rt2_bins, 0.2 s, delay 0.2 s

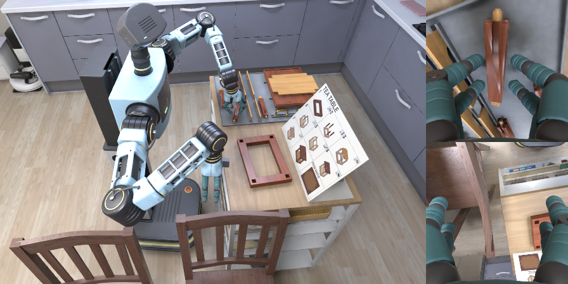R 327 -346 237, 0 0 -100, 0 100 0, 112, tips 19 -66 131, 19 66 131, -19 66 131, -19 -66 131. L 407 228 42, 18 11 -98, -98 13 -17, 31, tips 19 24 131, 19 -24 131, -19 -24 131, -19 24 131. Base. Camera 369 -906 1076, -5 66 -75, 100 7 0

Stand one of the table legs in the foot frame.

0 128 128 128 128 128 128 0 128 128 128 128 128 128 128 128 128 128 128 128 128 128 127 128 128 128 240 128 126 128 128 129 128 128 129 128 128 125 128 128 128 128
